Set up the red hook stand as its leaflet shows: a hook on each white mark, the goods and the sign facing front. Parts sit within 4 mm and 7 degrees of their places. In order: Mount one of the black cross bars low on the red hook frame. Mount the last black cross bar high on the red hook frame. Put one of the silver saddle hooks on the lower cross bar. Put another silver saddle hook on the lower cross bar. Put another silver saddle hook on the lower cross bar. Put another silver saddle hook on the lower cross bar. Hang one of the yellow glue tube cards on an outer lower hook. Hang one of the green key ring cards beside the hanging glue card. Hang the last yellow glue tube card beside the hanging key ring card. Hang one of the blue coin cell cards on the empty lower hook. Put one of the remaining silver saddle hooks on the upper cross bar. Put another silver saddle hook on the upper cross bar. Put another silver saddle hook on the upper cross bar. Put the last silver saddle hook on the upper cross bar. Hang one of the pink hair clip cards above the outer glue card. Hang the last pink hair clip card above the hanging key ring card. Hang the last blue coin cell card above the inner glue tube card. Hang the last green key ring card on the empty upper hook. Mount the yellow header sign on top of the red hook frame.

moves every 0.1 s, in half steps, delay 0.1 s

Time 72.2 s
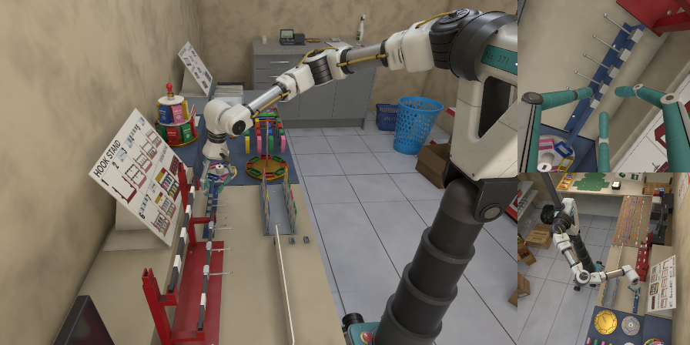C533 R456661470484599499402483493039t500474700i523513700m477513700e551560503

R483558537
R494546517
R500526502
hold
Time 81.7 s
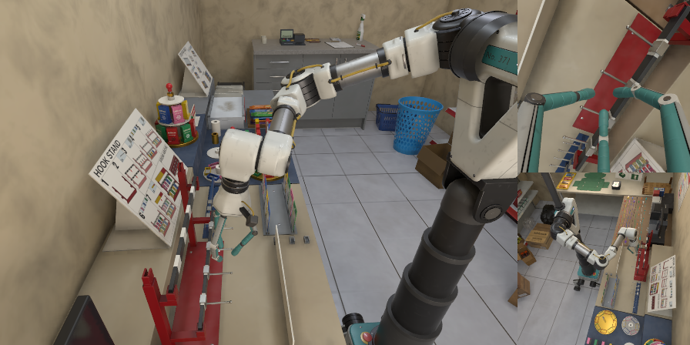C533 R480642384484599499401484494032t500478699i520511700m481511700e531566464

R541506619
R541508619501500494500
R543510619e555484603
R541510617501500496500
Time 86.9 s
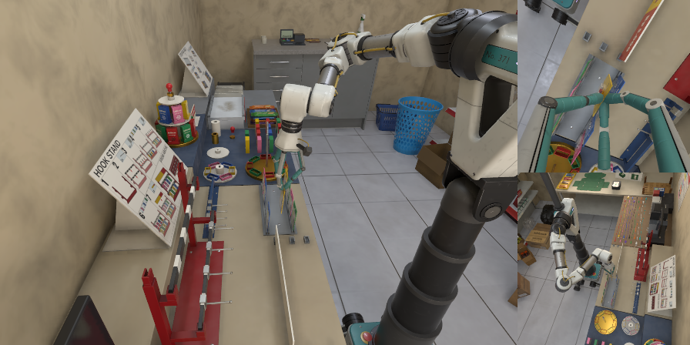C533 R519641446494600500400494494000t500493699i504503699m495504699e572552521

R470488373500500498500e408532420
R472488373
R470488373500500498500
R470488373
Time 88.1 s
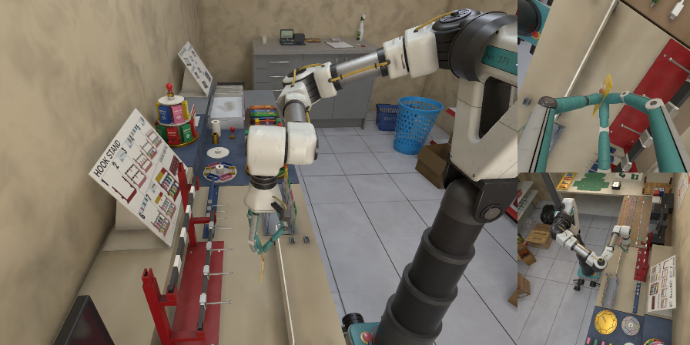C533 R500641379498600500400498494000t500493699i504503699m495504699e532567465

R462536390e485508385
R463534400e491504392
R465524428
R467514454
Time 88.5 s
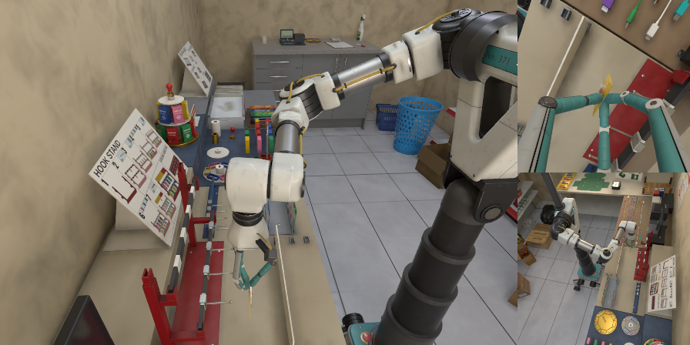C533 R493648359499600500400499494000t500493699i504503699m495504699e529569444

R477504481
R489498492
R498498498500500500500
Ri486490493
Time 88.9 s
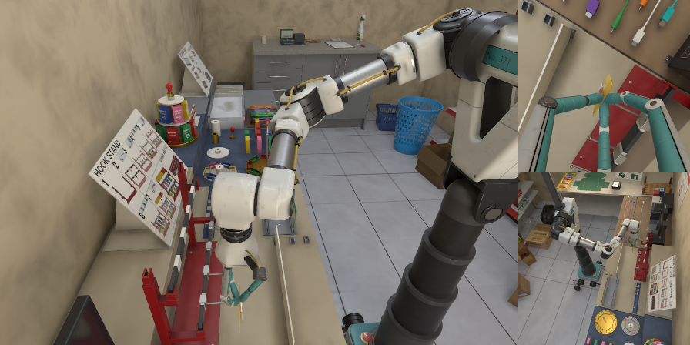C533 R488650353499600499400498494000t500493699i504503699m495504699e529568437

hold
hold
R492496497
R481496495500498502500
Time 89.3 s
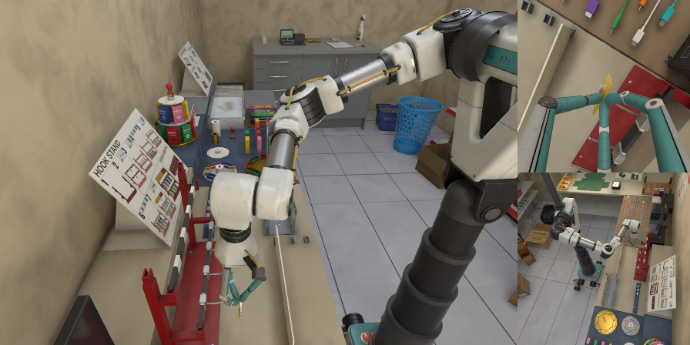C533 R488650353499600500400499494000t500493699i504503699m495504699e529568437

R471498494
R469498494
R465500495500500500500
R465500495
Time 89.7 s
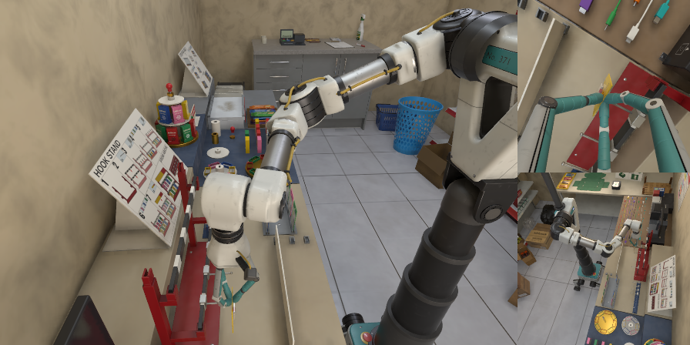C533 R484650353498600500400498494000t500493699i504503699m495504699e528567434

R469502496
R475504497
R486502498
R494500499
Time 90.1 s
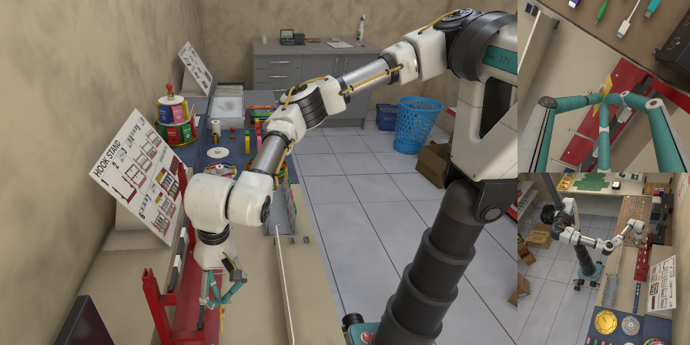C533 R478650352499600499400499494000t500493699i504503699m495504699e528566430

hold
hold
hold
Rt500505498i492495496m506496497
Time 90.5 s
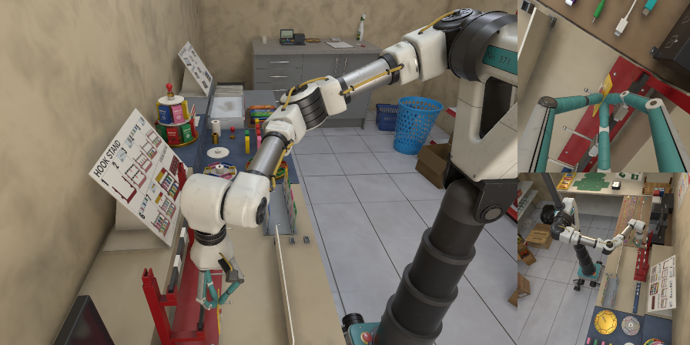C533 R476651352499600499400499494000t500493699i504503699m495504699e528566429

Rt500499500i500500501m500500501
R504496497i501500500m499500500
R504494497t500499500i501501500m499501500
R504480499t500499500i502501499m498501499
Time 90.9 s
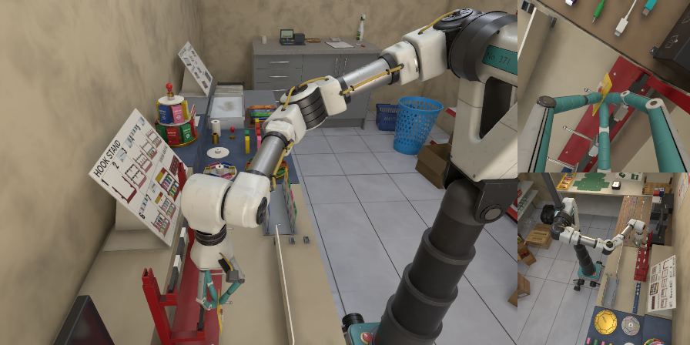C533 R477651352498600499400498494003t500491700i505504700m494504700e528566429

R509464505t500498500i502501500m498501500
R518458526t500492500i509504500m493504500e490484542
R529464550t500487500i512506500m489506500e492488572
R542474581t500490500m490505500
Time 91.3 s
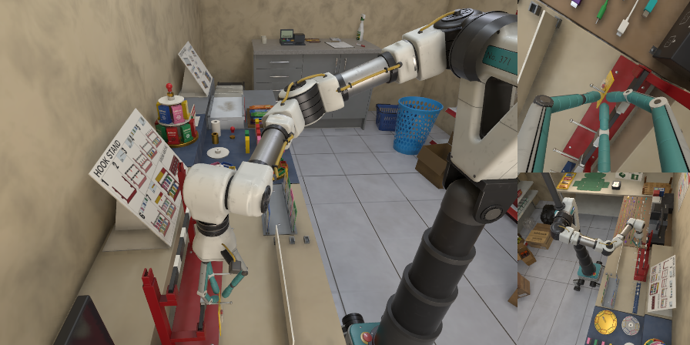C533 R478645355498600499400498494015t500485700i511507700m489507699e527565432

R553484601i506503500
R561490613500500500500
R563494614
R565500612502500502500e532502623
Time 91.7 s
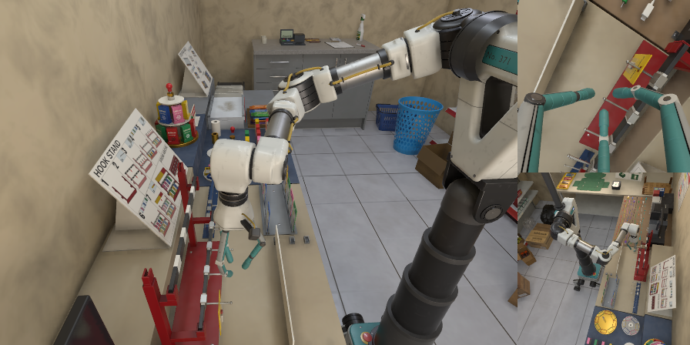C533 R487643373497600499400497494031t500478700i519511700m481511699e528565453

R564504610
R566506610
R566510610500502500500
R566512610
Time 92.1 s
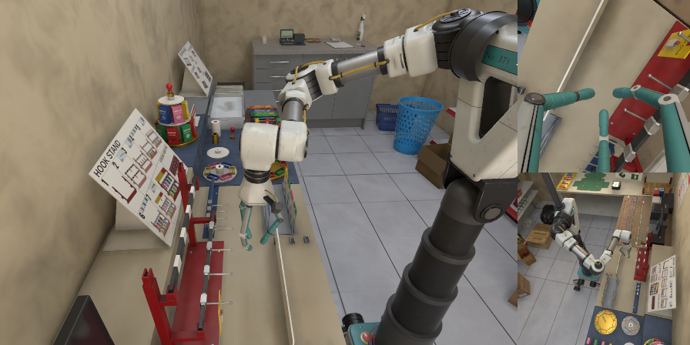C533 R498644393496600500400496494032t500478700i519511700m481511699e535566476

R566512608500500502500
R566512608e572484605
R568514607502500502500e577480602
R568516609e583476599
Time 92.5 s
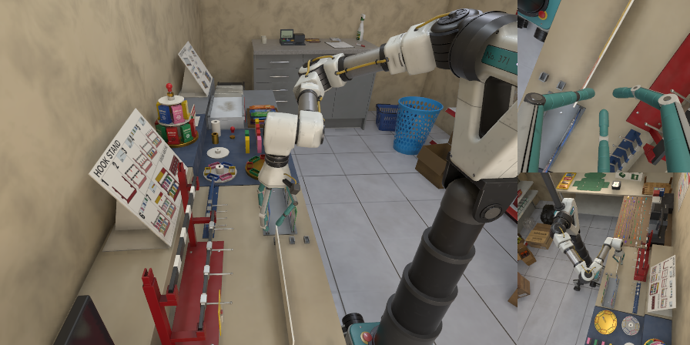C533 R509646413494600499400494494032t500478700i519511700m481511699e547565495

R568516607e591474596
R568518607500500500500e596470589
R568520605500500502500e599464583
R565524600
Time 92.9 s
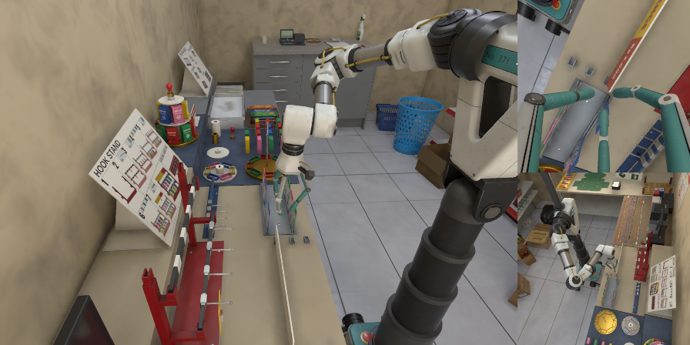C533 R521650433494600499400494494032t500478700i519511700m481511699e562561512

R557524589
R541528561
R525530535
R510524513
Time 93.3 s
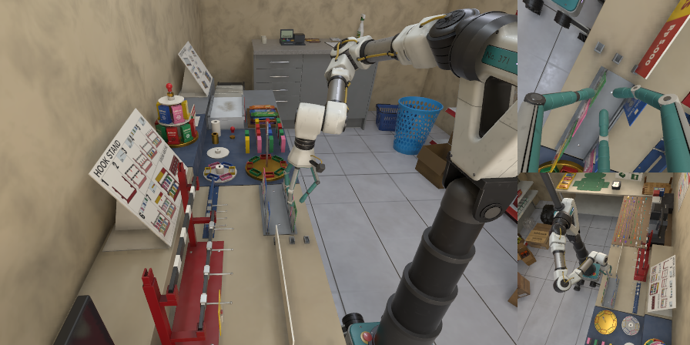C533 R530654448493600499400493494032t500478700i519511700m481511699e578555524

hold
R502502498
hold
hold
R504510497t500505500i496497500m504498500
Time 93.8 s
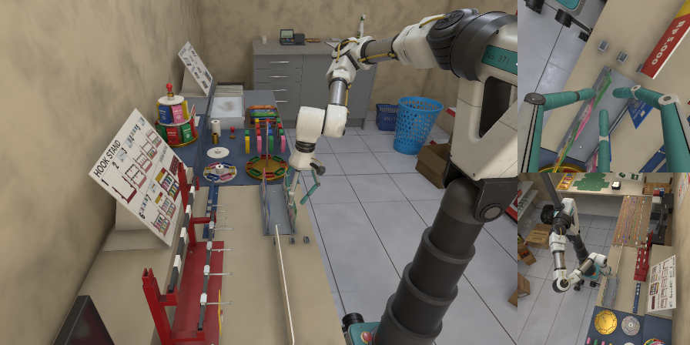C533 R531657449493600500400493494032t500478700i519511700m481511699e579556524

R504522497
R504526497t500505500i496498500m504498500
R502520498t500505500i495498500m504497500
Rt500505500i496498500m504497500
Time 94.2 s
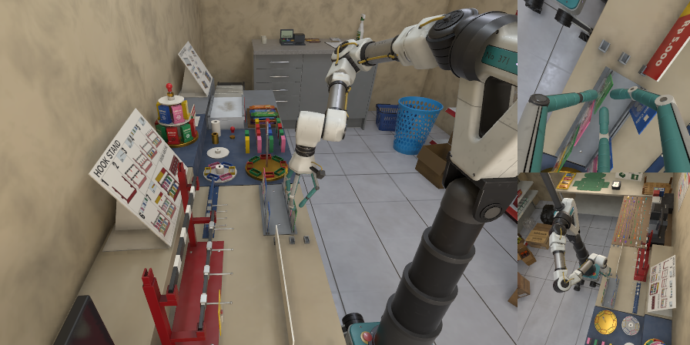C533 R531661449493600500400493494021t500484700i515509699m485509699e579557523

R502502498t500505500i496497500m504497500
Rt500505500i496497500m504498500
R502498498t500505500i496498500m504498500
Rt500505500i495498500m504498500
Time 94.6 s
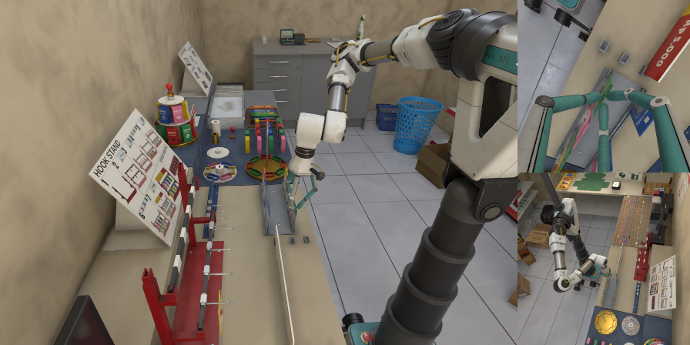C533 R531662449493600500400493494009t500490700i510505700m490506699e579558523

Rt500505500i495497500m504497500
Rt500500499i500499500m504497500
Rm505497500
Rt500506498i495496498m504497498
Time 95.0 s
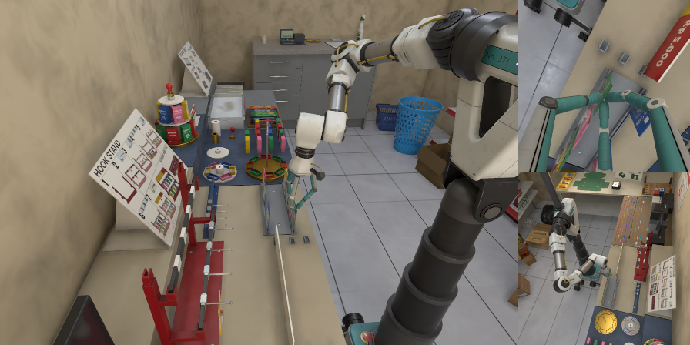C533 R531662449493600500400493494004t500492700i507505700m493505700e579558523

Rt500511498i489493496m508494496
Rt500514496i485491494m512492493
Rt500513495m514491493
Ri486491493m513491493
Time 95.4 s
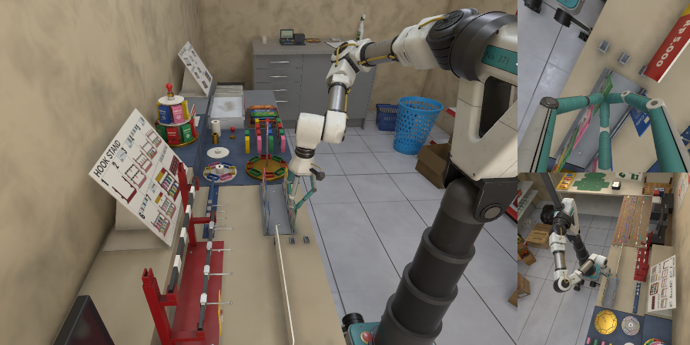C533 R531662449493600500400493494000t500494700i505504699m496504699e579558523

R502494498m512491494
R504480497
R503460495
R497446480
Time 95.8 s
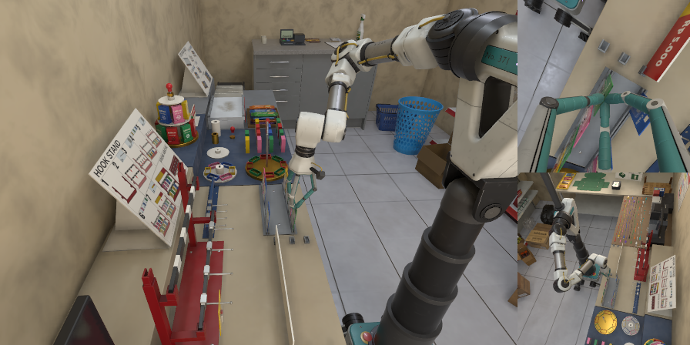C533 R531661449493600500400493494000t500495699i504505699m496505699e579558523

R486438462502500500500
R474432433
R461430413502500498500e423506457
R455434395
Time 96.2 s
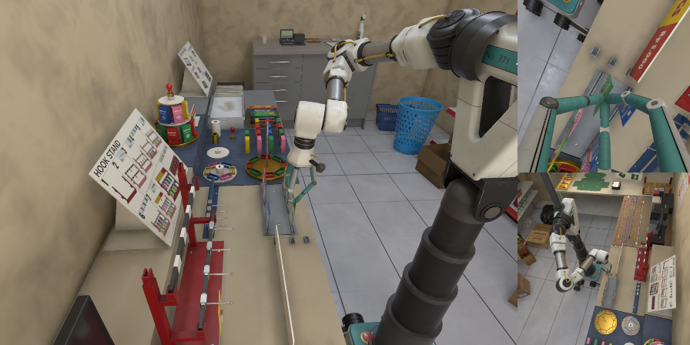C533 R528649441493600500400493494000t500495699i504505699m496505699e575557522

R448444388500500498500i486492494m511491495
R445460385499500496500
R440476381
R439494382
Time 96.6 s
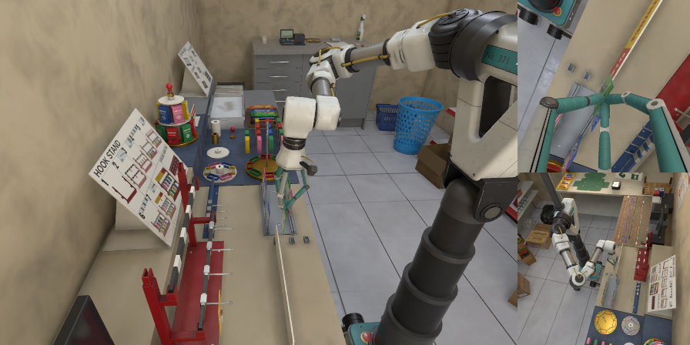C533 R518640422495600500400495494000t500495699i504505699m495505700e557560509

R439510382500500498500e422522394
R439520382
R437526384500500498500
R437528386
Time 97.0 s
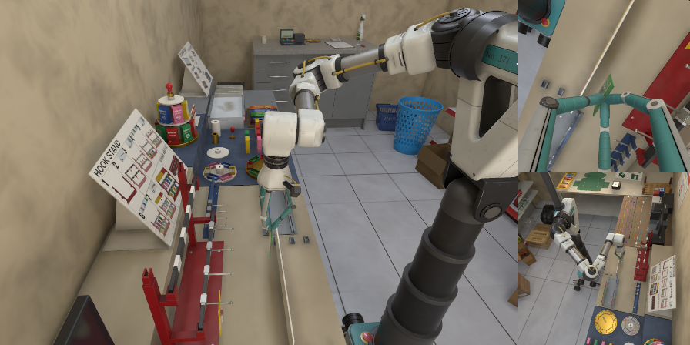C533 R507643401497600500400497494000t500495699i504505699m495505700e542565489

R435530388
R434528394500500500500
R438528404
R445520429e476500419
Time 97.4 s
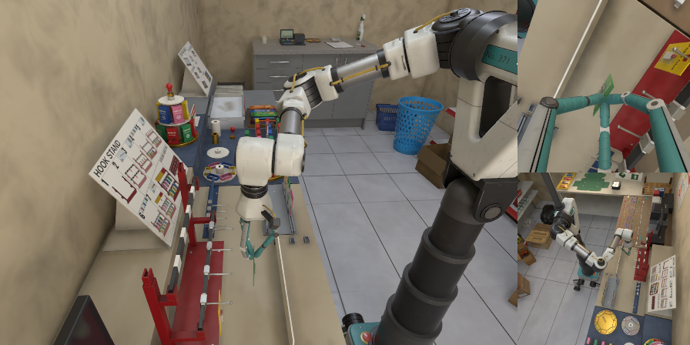C533 R495648381499600501400499494000t500495699i504505699m495505700e533569467

R455510456
R471502480
R487498492
Ri486492494m511492495
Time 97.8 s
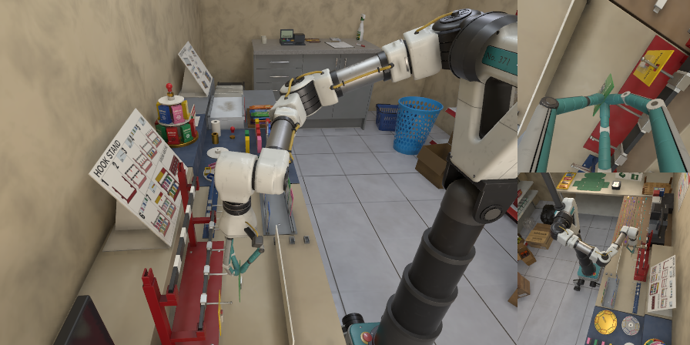C533 R487651373499600501400499494000t500495699i504505699m495505700e530568455

hold
Ri488490494
hold
hold
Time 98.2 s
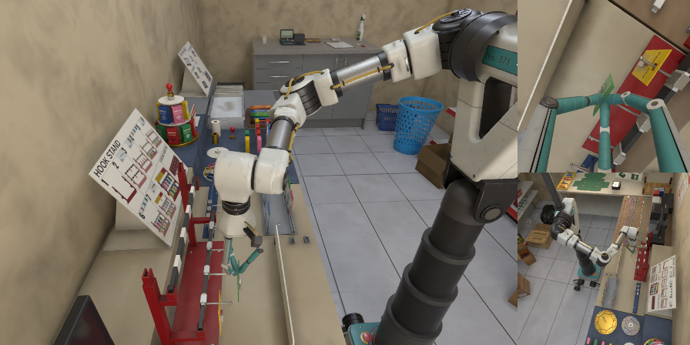C533 R487651373498600500400498494000t500495699i504505699m495505700e530568455

R492498497500494500500
R481498495500490500500
R473498494500490500500i487491494
R469498494
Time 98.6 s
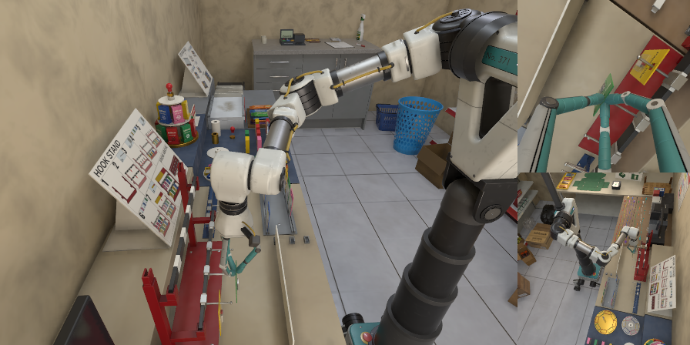C533 R485651373499600500400499491000t500495699i504505699m495505700e530568454

R467498495
R465498495i486492494
R469500496
R475502495
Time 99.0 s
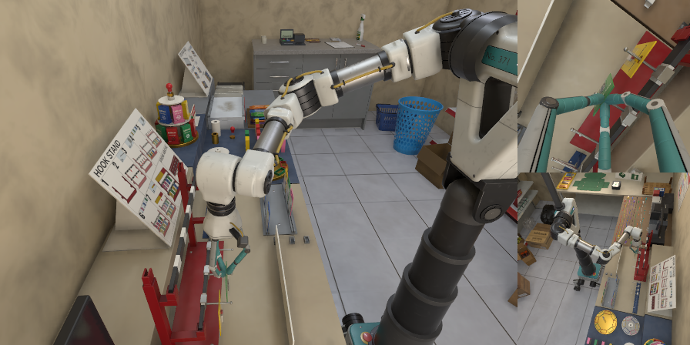C533 R479651373499600500401499489000t500495699i504505699m495505700e529567450

R486500498t499511496i488490494
hold
hold
Rt499512495m511493495
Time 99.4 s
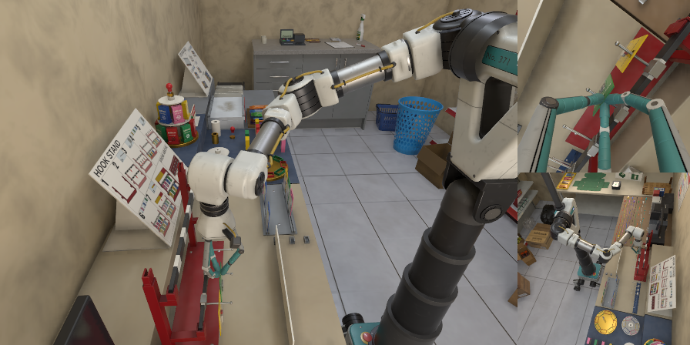C533 R476651372499600500401499489000t500495699i504505699m495504699e528567448

hold
R504500497
Rt499512496i487491494
Rt500506498i493495497m506496498
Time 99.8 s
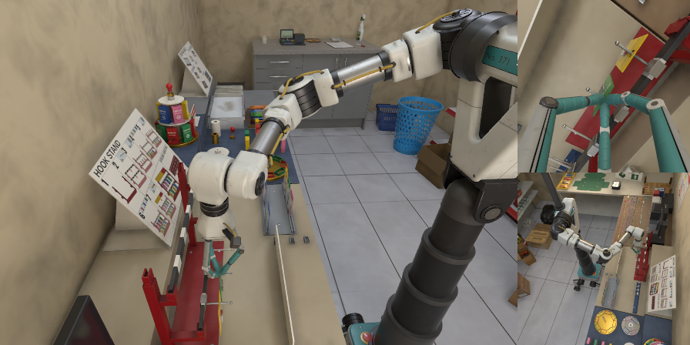C533 R476651373498600500401498489000t500495699i504505699m495505699e528567448

R502498498t500499500i500499500m500499500
Ri501500500m499500500
R502498498t500499500i501501500m499501500
R504488499t500498500i502501500m498501500
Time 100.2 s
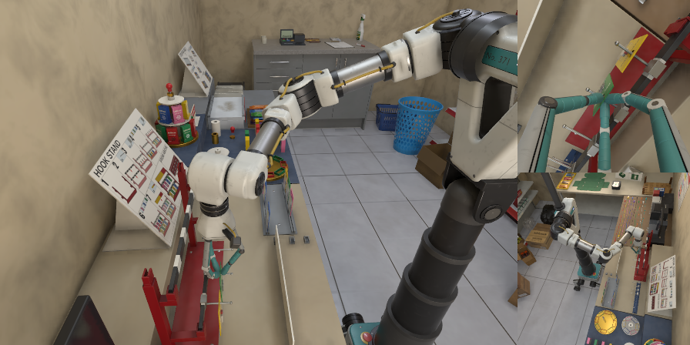C533 R476651372498600500401498489003t500493699i505506700m494506700e528567448

R506470501t500497500i502501500m498501500
R512460516t500491500i508503500m492503500
R521462546t500487500i512505500m488505500e502482558
R529472579e511484589
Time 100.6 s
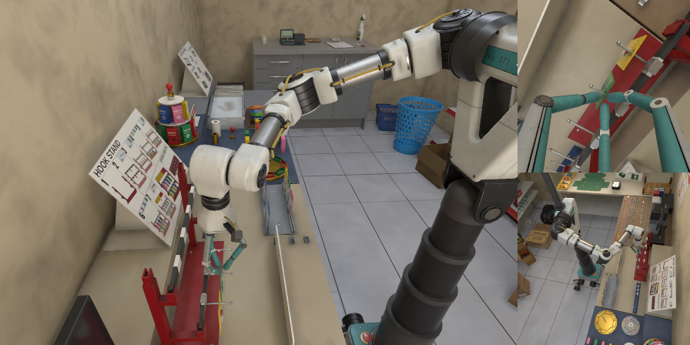C533 R476647373498600500401498489010t500489699i508508700m491507700e528565450

R537480606500502500500i506502500
R543486619500502500500
R546490625
R548494626500502500500
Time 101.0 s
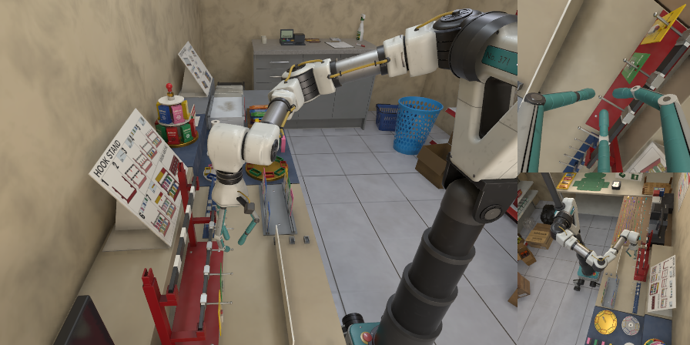C533 R483643393498600500401498490031t500478699i519511700m481511700e531563469

R550498624
R550500624500502502500e565482614
R550500622
R552504624
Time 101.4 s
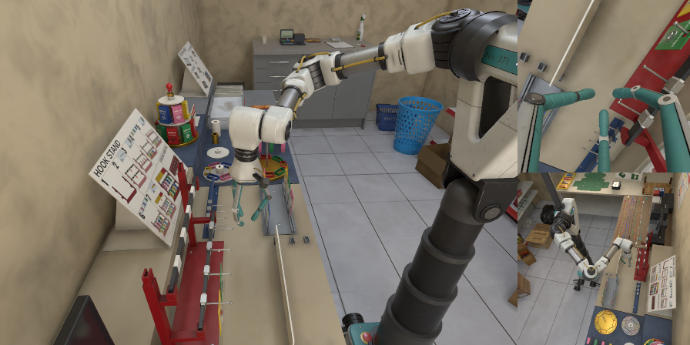C533 R491643416496600499400496491031t500478699i519511700m481511700e542562490

R552506624
R552508624502502500500
R552508622500502502500
R554508622500502502500
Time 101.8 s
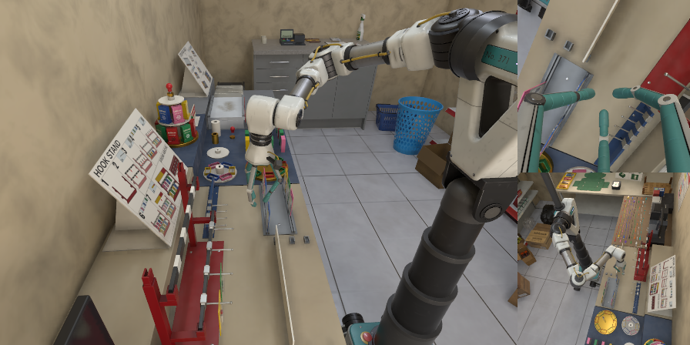C533 R500645439496600500400496492031t500478699i519511700m481511700e556558509

R554508622500502502500
R554510622
R554510622
R554512622500502502500
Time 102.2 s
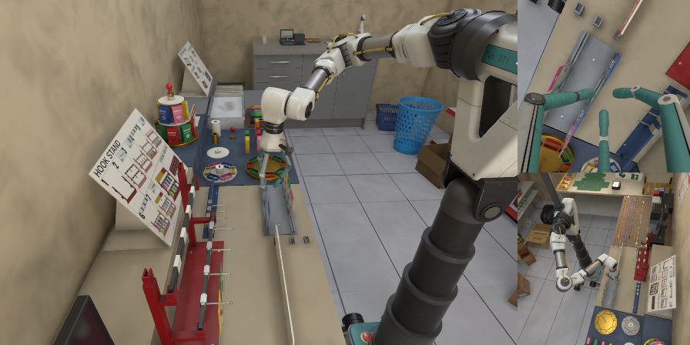C533 R509647461495600499400495493031t500478699i519511700m481511700e574552523

R554514622
R556516621
R556516621
R555516617
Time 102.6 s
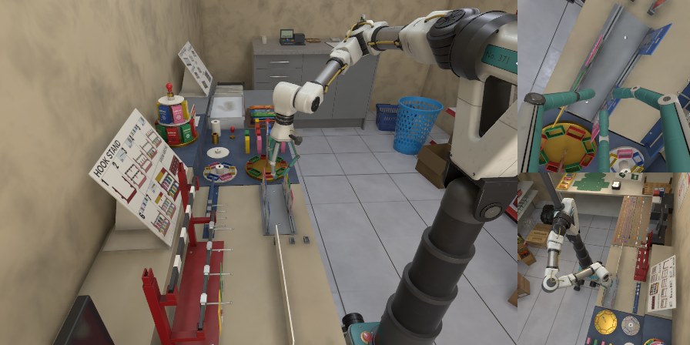C533 R517649480494600499400494493032t500478699i519511700m481511700e591543531

R550518612500502502500
R543522589
R528528557
R514526526502500500500
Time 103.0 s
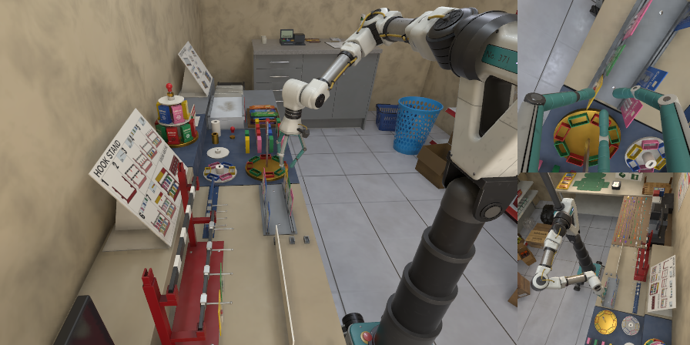C533 R527654502493600499400493494032t500478699i519511700m481511700e603534535

R505518507
hold
hold
hold
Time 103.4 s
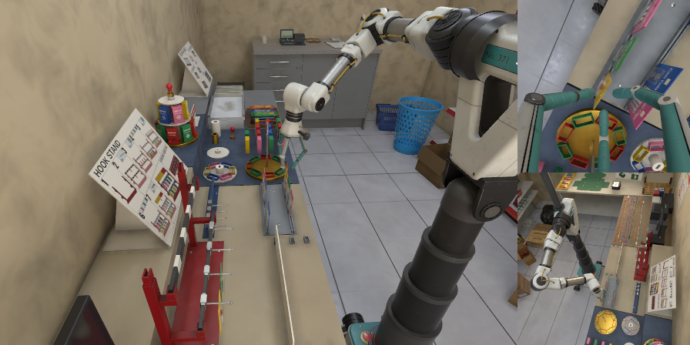C533 R527657504493600500400493494032t500478699i519511700m481511700e604535535

R502508498t500503500i498498500m503498500
R502520498t500505500i496497500m505497500
R502524498i496497500
R502518498t500505500i495497500m505497500
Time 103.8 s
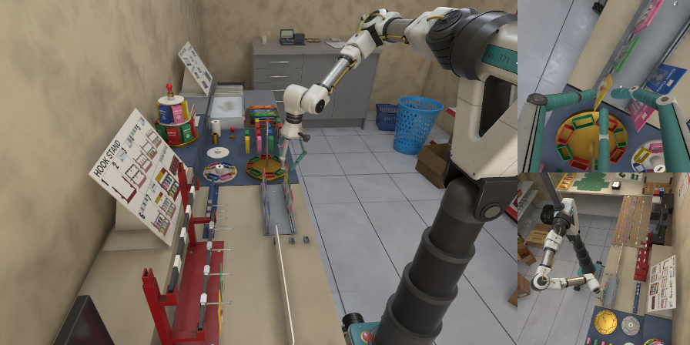C533 R528659504493600500400493494026t500481699i517510700m483510700e603535535

R502508498500500500500t500505500i495497500m505497500
Rt500505500i495498500m505497500
Rt500505500i495497500m505497500
R502498498t500505500i495497500m505497500
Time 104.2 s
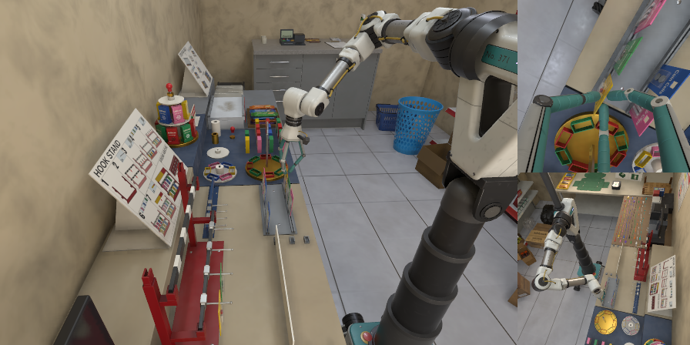C533 R527661504493600500400493494012t500488699i511506700m489506700e602537534

Rt500505500i495497500m505497500
Rt500505500i495497500m505497500
Rt500503499i496497498m504497498
Rt500506497i492494496m508494495
Rt500510495i488491493m513491493
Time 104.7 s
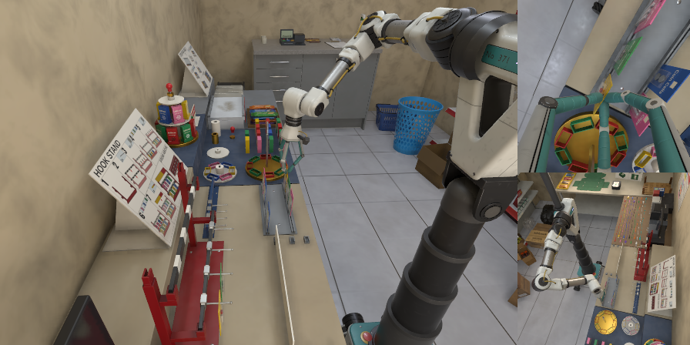C533 R527662504493600500400493494002t500492700i506504700m495504700e602537534

Rt500511496i487492494
Rt500511496i487492494
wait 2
R502494498
R504480497
R504460497
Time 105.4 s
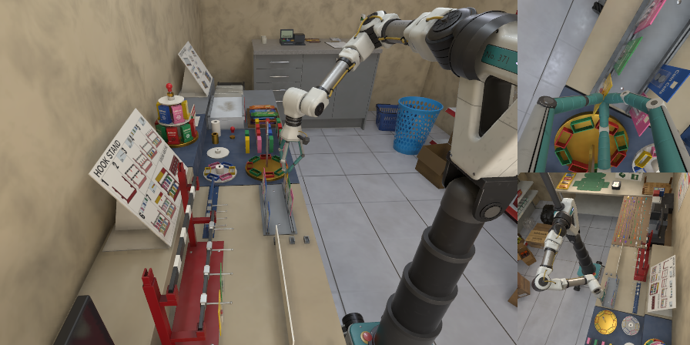C533 R527662504493600500400493494000t500493699i504503699m496503699e602537534

R495442497
R481430493m513492494
R460418486
R441410472500500498500
